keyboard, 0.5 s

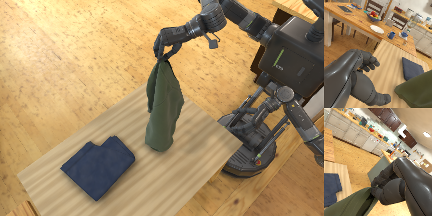R -8 616 599, -42 90 -8, -89 -43 -16, 0, tips 16 37 124, 22 51 126, 4 48 126, -12 47 122, -27 49 110. L 313 891 497, -85 50 15, 18 0 98, 69, tips 15 -5 125, 21 -89 125, 4 -89 125, -12 -90 122, -27 -88 109. Base. Camera 1965, 0 85 53, 100 1 0

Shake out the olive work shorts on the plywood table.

R> d16 f18 s11 q3 L> d18 f25 s3 q1
